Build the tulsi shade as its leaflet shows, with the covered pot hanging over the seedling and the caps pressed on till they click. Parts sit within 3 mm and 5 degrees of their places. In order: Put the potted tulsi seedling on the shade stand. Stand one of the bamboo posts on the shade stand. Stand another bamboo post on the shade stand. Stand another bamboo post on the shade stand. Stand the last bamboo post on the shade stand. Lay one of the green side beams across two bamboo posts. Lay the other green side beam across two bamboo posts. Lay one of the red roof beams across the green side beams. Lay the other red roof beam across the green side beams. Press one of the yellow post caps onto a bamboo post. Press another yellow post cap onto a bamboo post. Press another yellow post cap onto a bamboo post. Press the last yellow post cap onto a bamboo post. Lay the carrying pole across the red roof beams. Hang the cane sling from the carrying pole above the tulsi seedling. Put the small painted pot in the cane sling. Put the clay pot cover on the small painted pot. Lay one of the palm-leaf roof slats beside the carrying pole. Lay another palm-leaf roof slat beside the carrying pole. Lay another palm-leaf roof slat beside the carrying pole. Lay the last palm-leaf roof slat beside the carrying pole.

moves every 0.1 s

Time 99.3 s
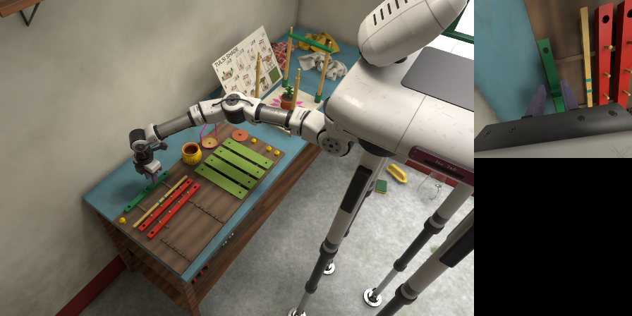C550 R413786461500600501580501440029e499705478

hold
R500500501
hold
hold
hold
R501505500
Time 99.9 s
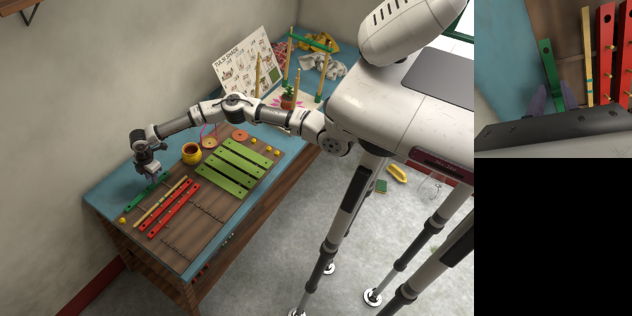C550 R413786461500600501580501440029e499705478

R501511500
R501517500
R500519499
R500519500
R500518500
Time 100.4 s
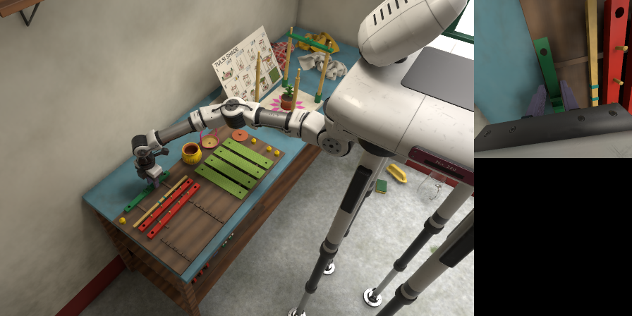C550 R413793461500600501580501440029e499710476

R500511500
hold
hold
R500500500500500500471
hold
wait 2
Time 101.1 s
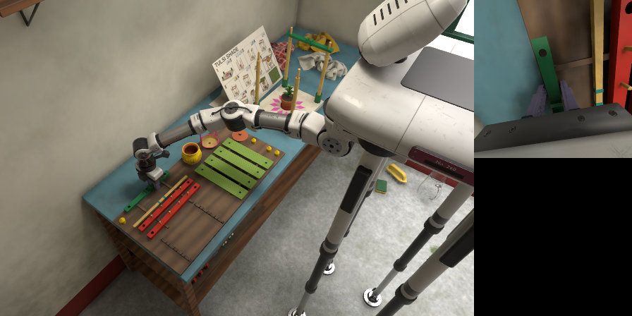C550 R413797461500600501580501440023e499711475

hold
hold
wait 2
R502486501500499500500
R505472504500498500500
R516462513500492500500
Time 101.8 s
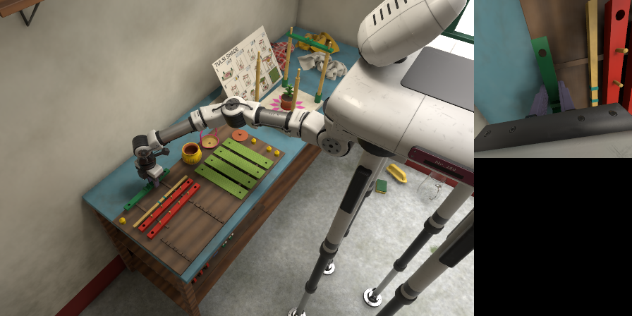C550 R414792462500600502581501441021e500708478

R529461521500486500500
R538462529500481500500
R542464532499479499500
R543464533499479499500
R543464533500479499500
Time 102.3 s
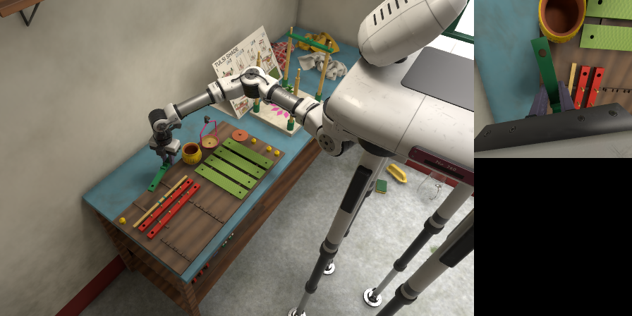C550 R432772476499600501595501470021e518693502

R544465533500478499500
R543465532499478499500e547480529
R543465533499478499500e547482525
R543464533500479499500e548481521
R543464533500479499500
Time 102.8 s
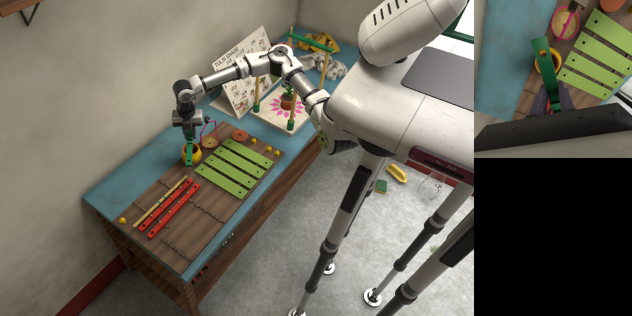C550 R452756492500600501600500505021e542682516

R543464533500478500500
R543465533500478500500
R543465533500479499500
R543466534500480499500
R543468535500482499500
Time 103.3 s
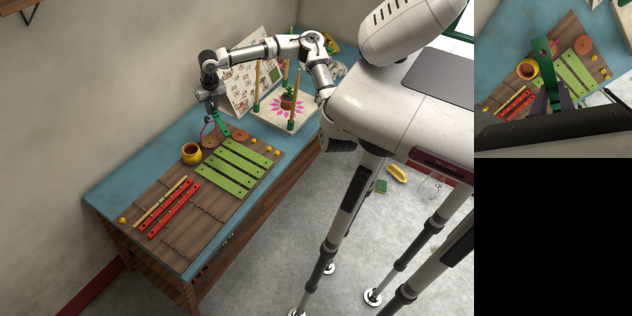C550 R477736511500600501589500545021e567673522

R543469536499485500500
R543471537499487500500
R544473538500489499500
R544475539500491499500
R544476540500492500500e536499494
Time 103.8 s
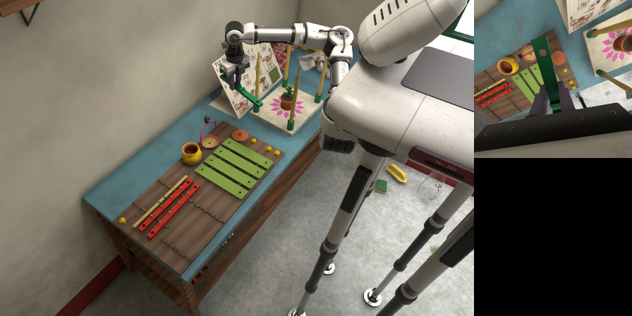C550 R500721530500600500577500564021e590669520

R545477540500493500500
R545478540500494500500
R544478540501494499500
R543478539501494499500
R541479538500494500500
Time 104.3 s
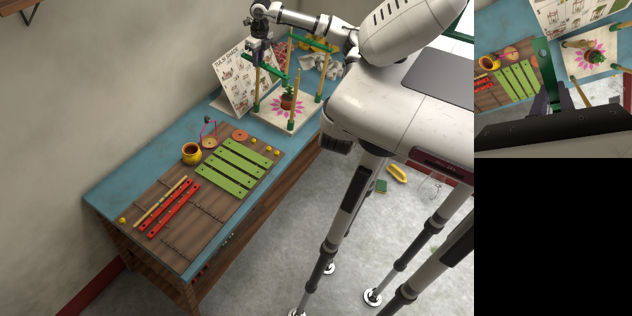C550 R523709551500600500568500573021e605668516

R536485533500495500500
R529493526500496500500
R517504516
R507511507
R502511502
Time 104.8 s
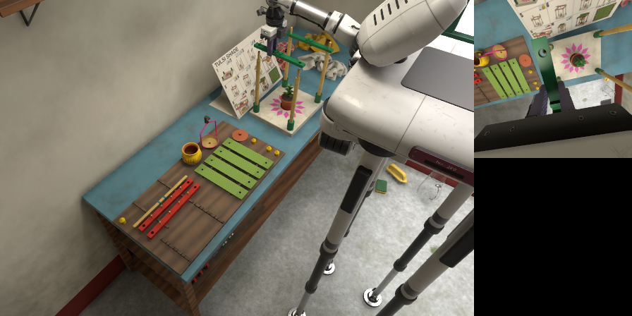C550 R536707563500600500564501577021e610669515

R501505501
hold
R500500500
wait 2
R500501500
R500502500500499499500
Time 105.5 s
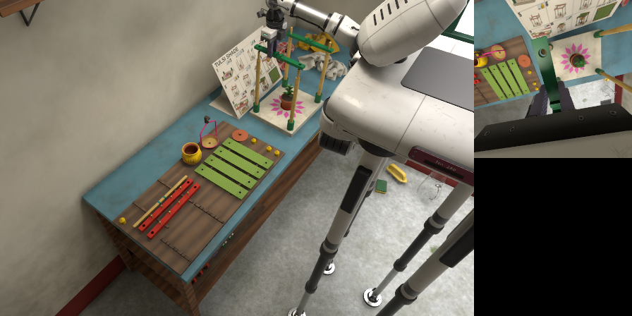C550 R536708563500600500564500577021e611670515

R500503499
R499503499
R500504500
R500505500
R500506500
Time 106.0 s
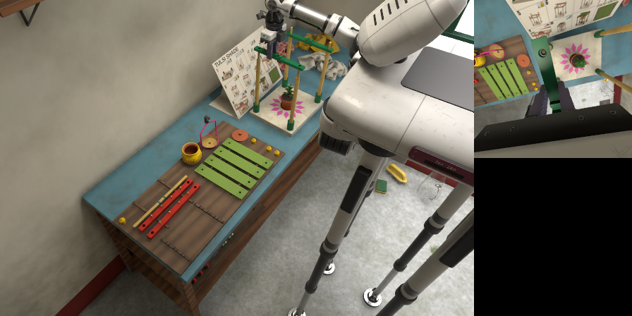C550 R536710563501600500564500577021e611670515

R500506500
R500505500
R500505500
R500506500
R500506500
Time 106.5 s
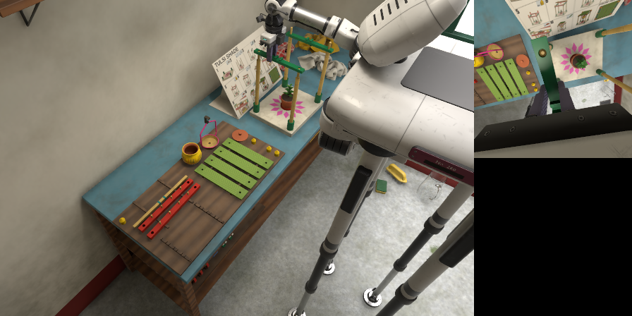C550 R536713563501600500563500577021e611672515

R500505500
R500505500
R500506500
R500506500
R500506500
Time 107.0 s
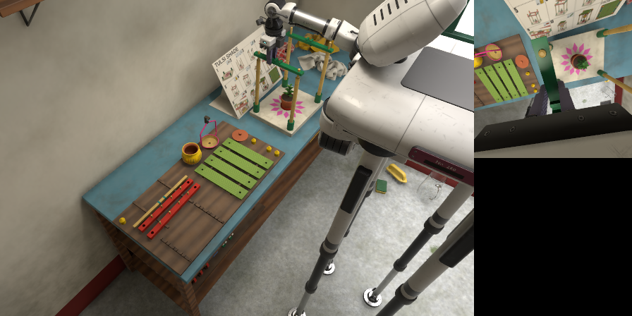C550 R536716563501600500564500577021e612673516

R500506500
R500506500
R500505500
R500505500
R500506500
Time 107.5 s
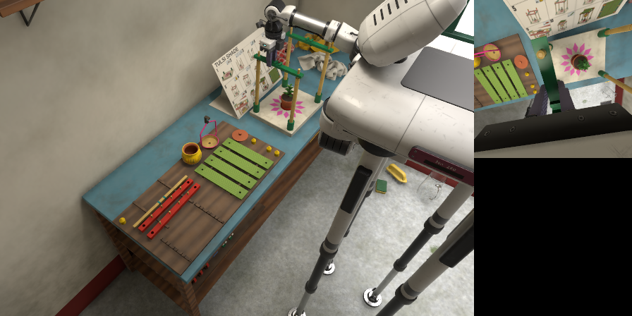C550 R536719563501600500564500577021e612675516

R500506500
R500505500
R500504500
hold
hold
R500502500500500500519
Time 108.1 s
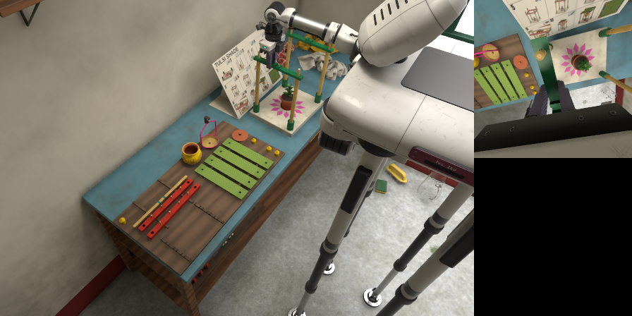C550 R536722563501600500563500577021e612676516

hold
hold
hold
hold
R500499500
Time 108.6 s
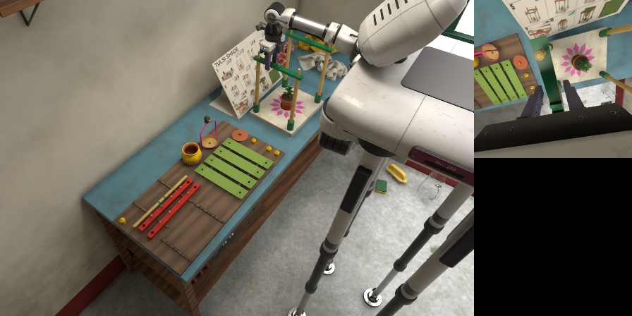C550 R536722563501600500564500577040e613676516

R499492500
R499478500500499499500
R492468496500494498493
R478465489501484496500
R468478478501479495500
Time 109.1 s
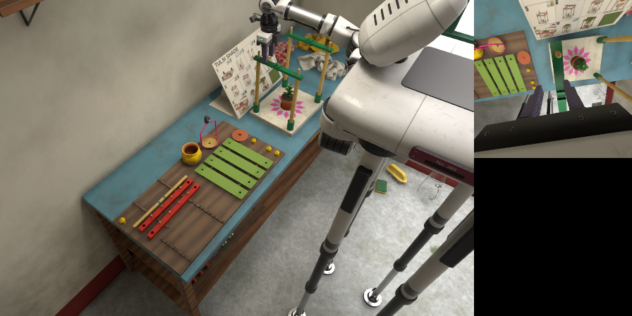C550 R530709560504600501551497586038e607670516

R464500464500480495500
R465519455500483496500
R466526452500484497500
R467527452500484498500
R467527452499485498500e476513509
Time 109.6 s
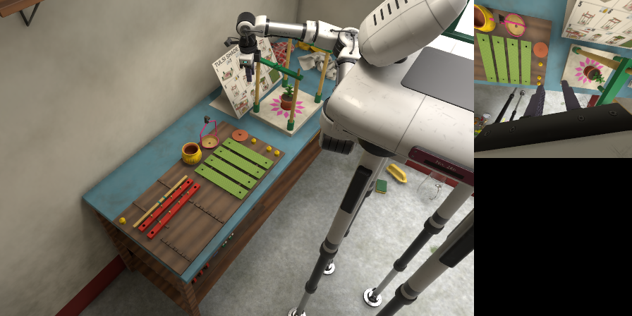C550 R512719537510599504522494597033e597670519

R467527452499485498500
R467527452500485498500
R467526452500484498500
R467526452500484498500
R466527452500485498500
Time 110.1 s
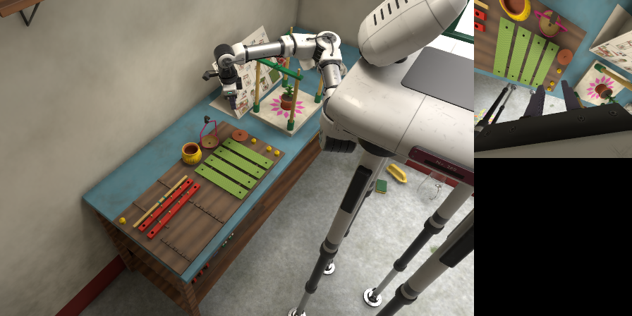C550 R496732514513599507497493600033e579675523

R466527452500485497500
R467526453500485497500
R467526452500485498500
R467527452500485498500
R466527453500484498500
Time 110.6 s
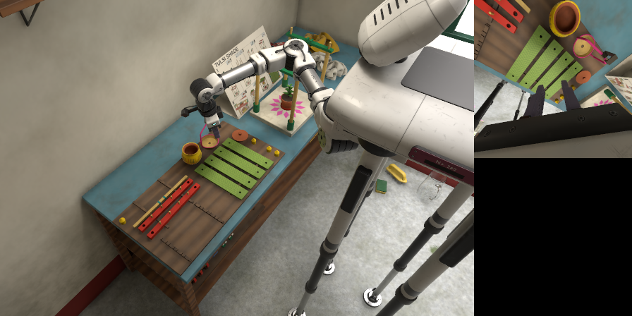C550 R477748486516598512467493594033e552681520

R466526453499484498500e447518482
R466526452499485498500e449519479
R466526452500485498500e449518474
R466527453501485498500
R466527453500485498500
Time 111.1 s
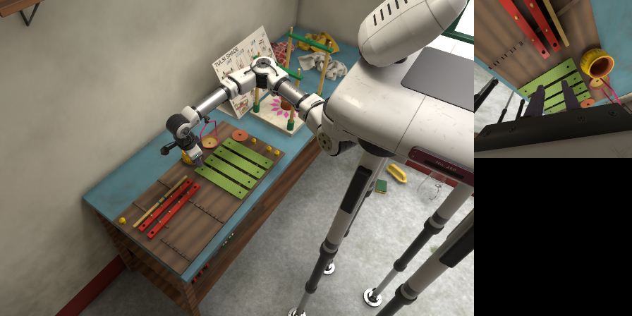C550 R459762461516597517442496581033e524690507

R466526453500484498500
R466526453500484498500
R466526453500485498500
R468526457500486499500
R473524463500488499500
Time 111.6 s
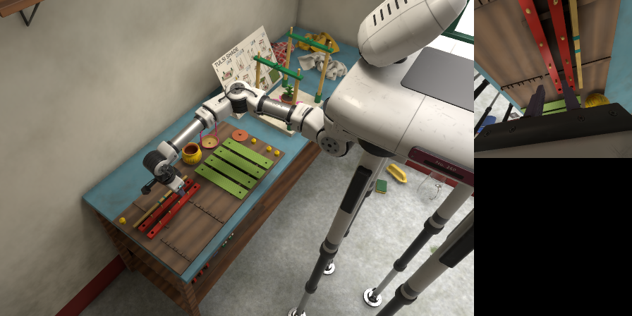C550 R442775437516596522422499562033e502698484

R481522474500491499500
R490520486
R495515496
R498508499
R499503500500499501500
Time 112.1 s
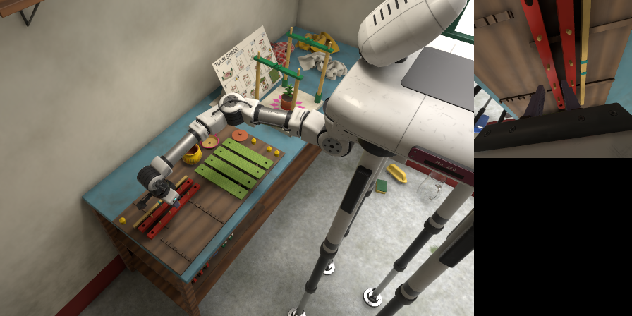C550 R438783431515596523418499558033e497703474

hold
hold
hold
hold
R501509500499501500500
R501518501
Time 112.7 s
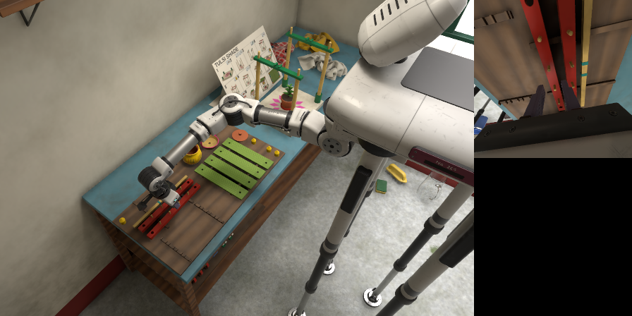C550 R439786431515596522418499558033e497704474

R501523501
R500522500
R500520499
R500517500
R500510500
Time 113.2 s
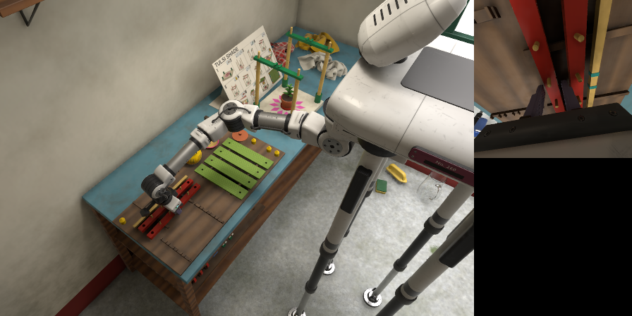C550 R439796431515596522418499558033e497710472

R500503500
hold
R500500500500500500467
R500500500
hold
hold
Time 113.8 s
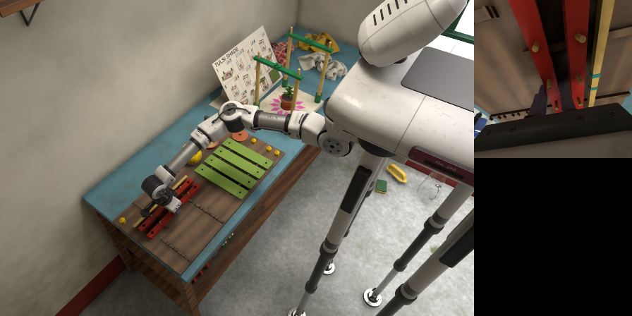C550 R439796431515596522418499558022e497710472

hold
hold
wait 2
R501486501
R504472505
R513463516
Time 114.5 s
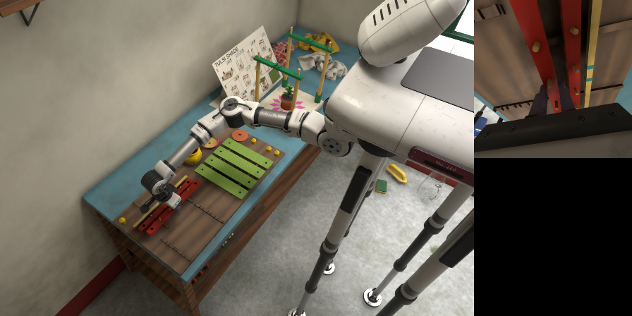C550 R440789433514596522418499558021e498707474

R523462528499501499500
R529462537e529479546
R533463541
R534465542
R534465542
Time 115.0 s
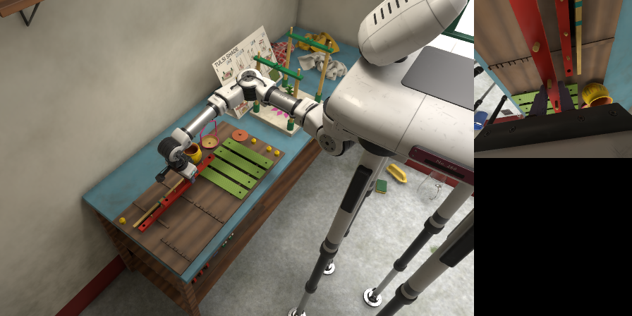C550 R454771450515597521419500558021e512695496

R534465543
R534465543501501500500
R535465543
R535464542
R534465542e549481522
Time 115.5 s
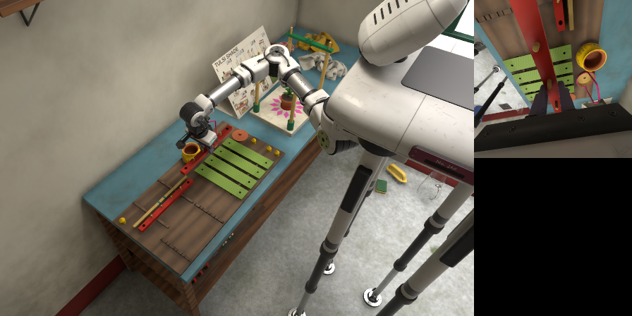C550 R473751475515597521419499559021e535682513

R533465542
R533465543
R533464543500501499500
R534465542
R534465542
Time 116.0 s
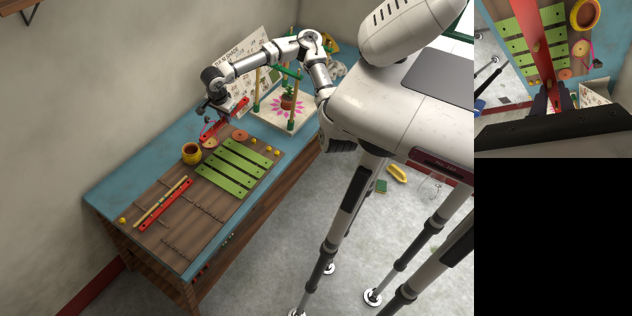C550 R490732497515597521420500560021e562672521

R533465542
R533465542
R533466543
R533467544501501500500
R532470545
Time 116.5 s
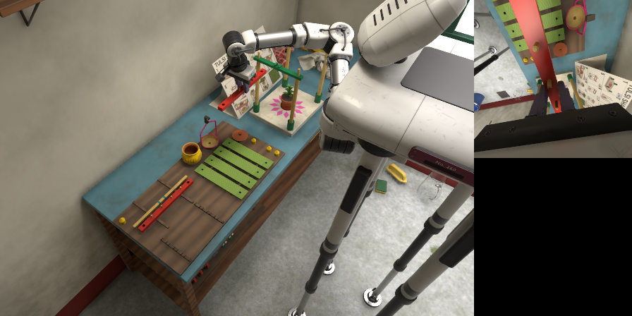C550 R508714520515597521420500560021e587665519

R531473548
R529478552
R528483554500501499500
R527488556
R526491558501501500500
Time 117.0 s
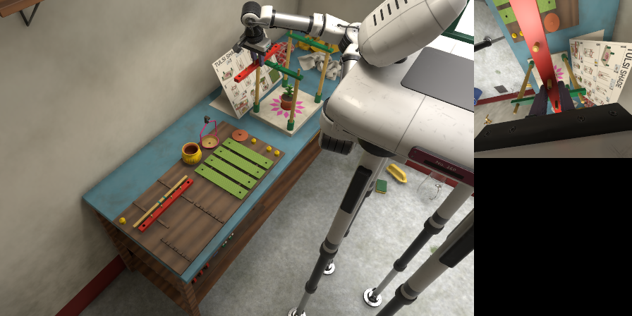C550 R521705545516597520421501561021e600664517

R525494559501501500500
R524496560501502500500
R524496560
R523496559
R523496558501501500500
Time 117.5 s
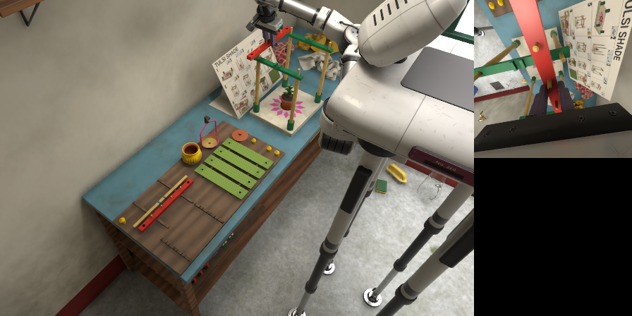C550 R535702576516597519422501563021e601666517

R522497556
R518501547
R513506536501501499500
R507512522
R502515510
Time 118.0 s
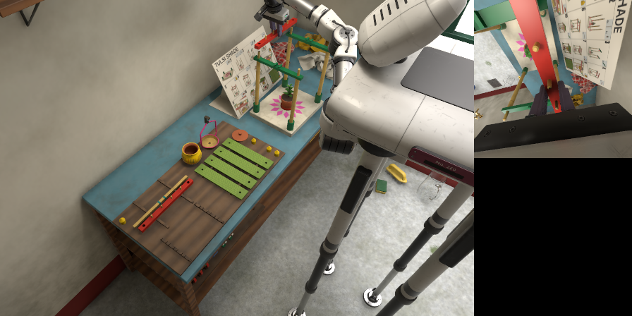C550 R544705597517597519423501564021e593668520

R500511503
R500505501
hold
R499501500
hold
hold
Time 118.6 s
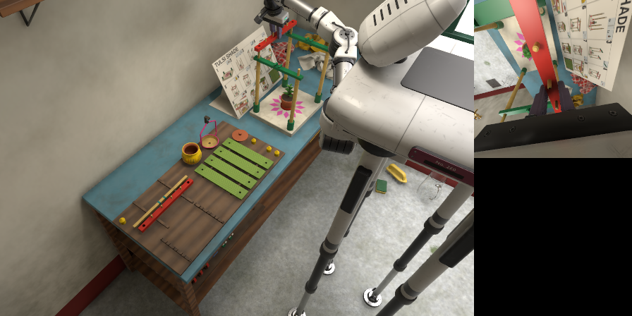C550 R544707598517597520423501564021e593669520

hold
R499501500
R499503500499499500500
R499505500
R500506500
R500506500
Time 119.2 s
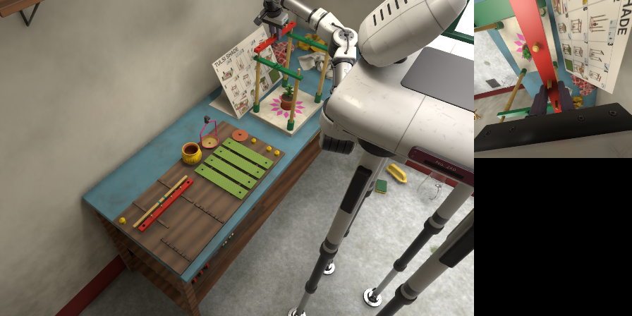C550 R543710598517597519423501563021e593670520

R501505500
R500505500
R500505500
R500505499
R500505499
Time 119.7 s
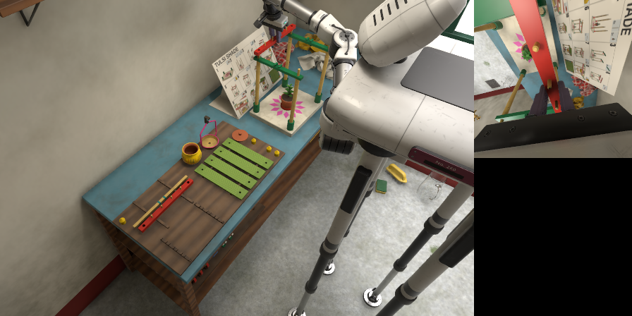C550 R543712598517597519423501564021e594672521

R500505500
R500506500
R500506500
R500505500
R499504500
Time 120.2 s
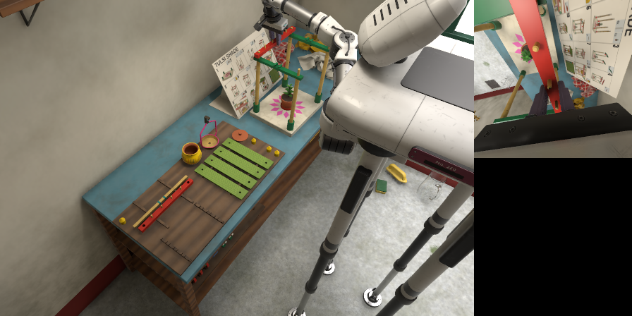C550 R544715598517597519423501563021e594673521

R499505500
R500505500
R500505500
R500504500
hold
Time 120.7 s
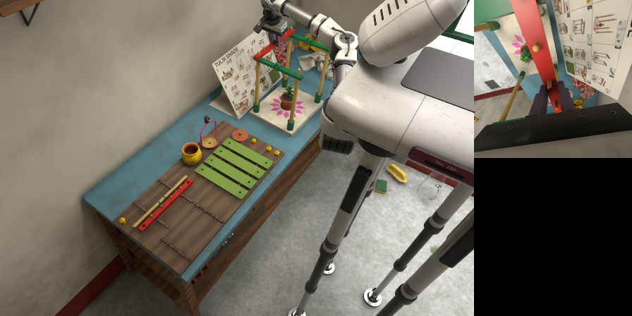C550 R543717598517597519423501563021e595674521

hold
R500501500500500500519
hold
hold
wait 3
R500499500
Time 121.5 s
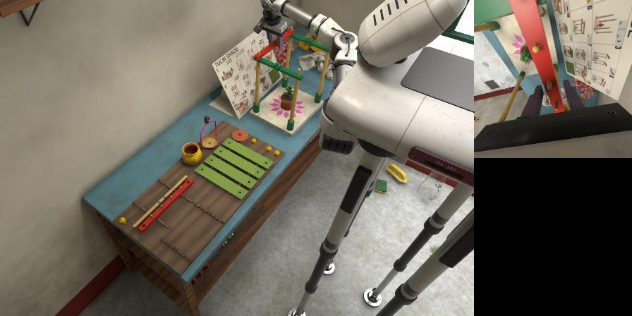C550 R543718598517597519423501563040e595674521

R500489500
R499475499500500501485
R490467489498500502500
R478469476495500504500
R466478463493499506500e494495500
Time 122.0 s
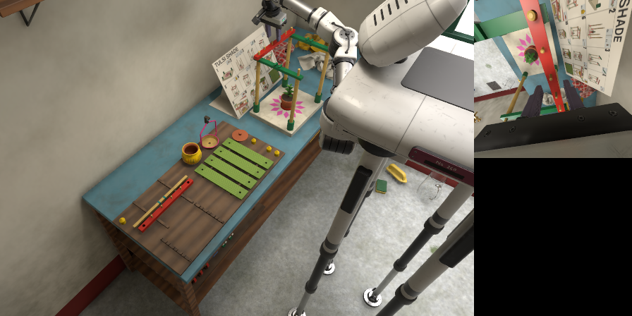C550 R539706593514598516423501563037e592669520

R460487454491499507500
R459499450492500506500
R460510448494500504500e501496499
R462520448496500503500e503497499
R465525449
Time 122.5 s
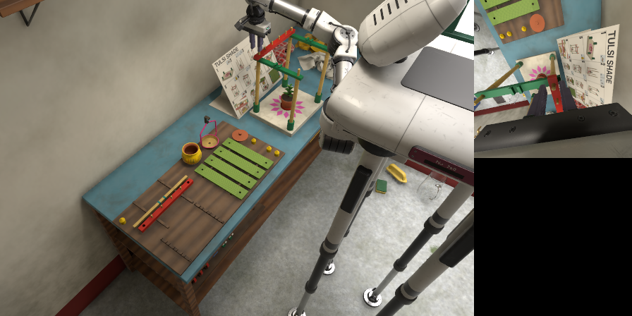C550 R518707568505600506422500563025e592668520

R467528450
R466529450
R466528450499499501500
R466527450498499501500
R467527451
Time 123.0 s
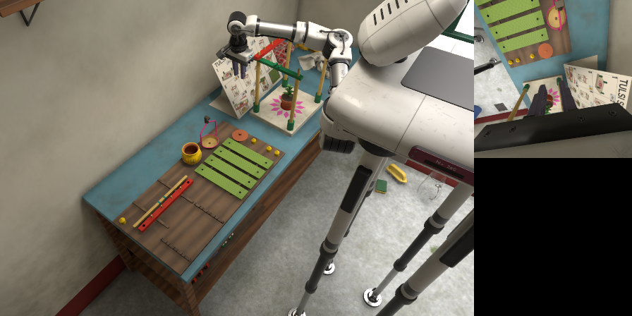C550 R501721542504600505422500562025e587673522

R466528451499500501500
R466528451
R467527450499499501500
R466526451
R466527451
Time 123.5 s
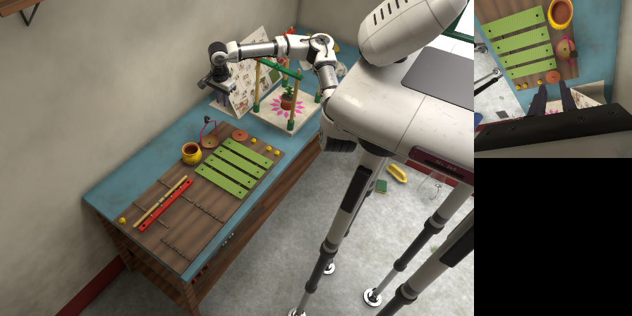C550 R485734518503600504421500562025e572678523

R466527451499500501500
R466527451
R467527451499499501500
R467527451e456518490
R466527452
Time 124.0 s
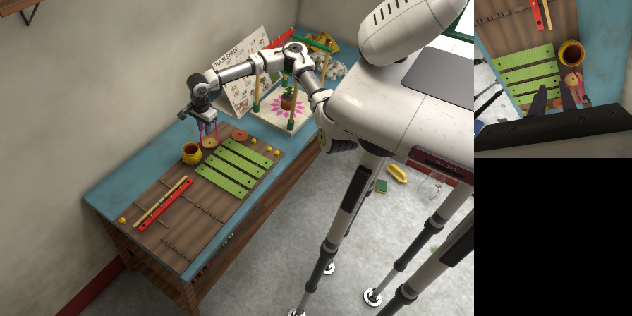C550 R466750490502600503421500561025e549685520

R466527451499500501500
R466527451
R466527452499500501500
R466527451
R466527451499499501500
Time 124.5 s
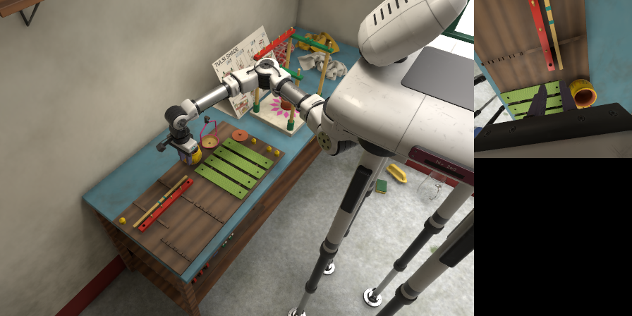C550 R448765464502600502421500561025e525694508

R466527451
R467526453
R470525458
R475524465
R483521477
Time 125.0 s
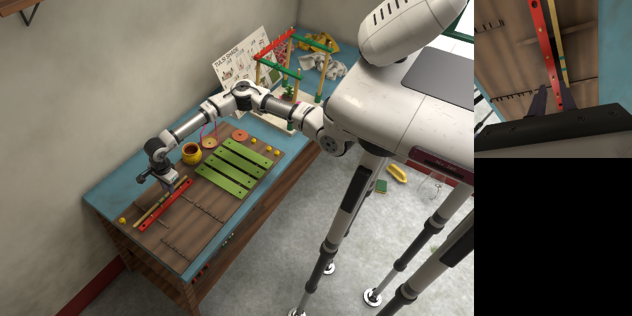C550 R433777442502600502420500560025e506702489

R492519489
R497512498
R499506500
hold
R500501499
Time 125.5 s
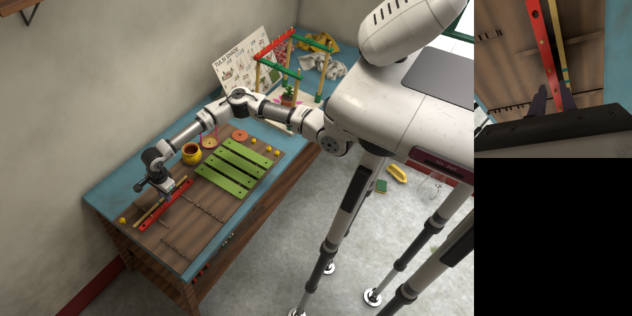C550 R430784438501600502420500560025e504705485

hold
hold
hold
R500508501499500501500
R500517501499499501500
R501523500
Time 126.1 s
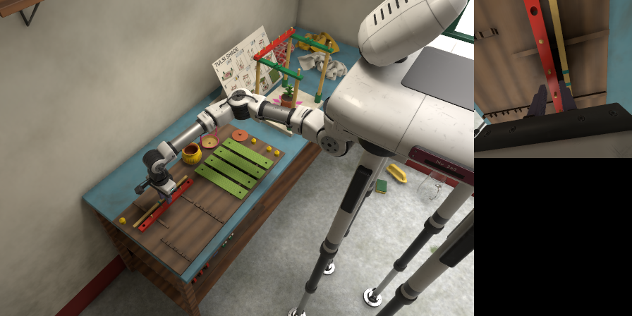C550 R430788438500600501420500560025e504707485

R500522499
R500520500
R500517501
R500510500
hold
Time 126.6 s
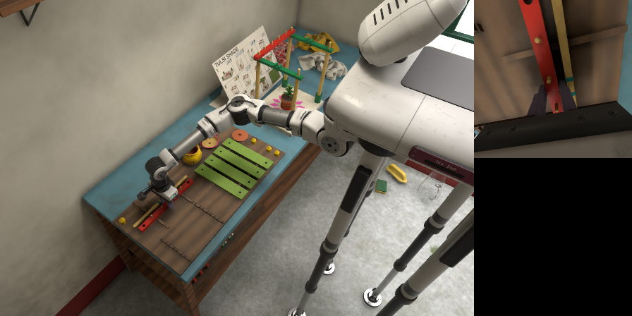C550 R430797438500600501420500559025e504712483

hold
R500500500500500501475
hold
hold
hold
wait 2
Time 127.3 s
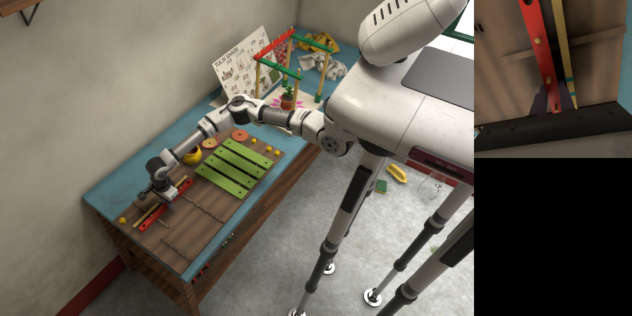C550 R430797438499600501419499559021e504712484

R502486502
R505472504
R516463513e517483526
R529463523499500500500e526482536
R538464531e535480542
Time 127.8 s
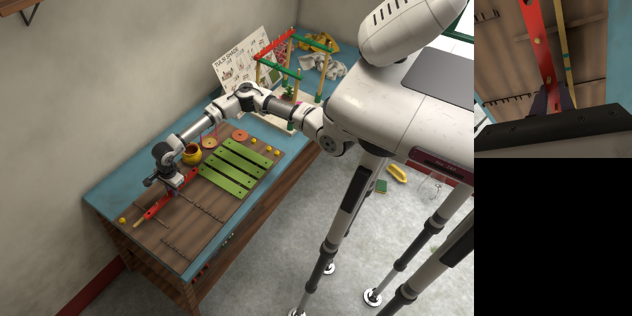C550 R438782445498600500420498559021e510705493

R541465534
R543467535
R543467536
R544466535
R544466535500501499500
